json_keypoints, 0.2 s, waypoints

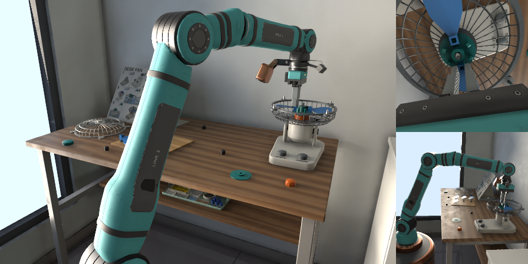R 650 -498 188, -5 0 -100, -93 36 5, 13. Base. Camera -497 -293 441, 94 14 -32, 14 -99 0
{"arm": {"points": [656.0, -498.7, 307.7, 665.4, -504.3, 187.1, 634.4, -492.2, 188.7]}, "base": [0.0, 0.0, 0.000]}

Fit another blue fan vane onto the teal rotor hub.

{"arm": {"points": [656.6, -498.4, 307.9, 672.9, -506.6, 186.9, 627.9, -489.1, 189.3]}, "base": [0.2, 0.2, 0.000]}
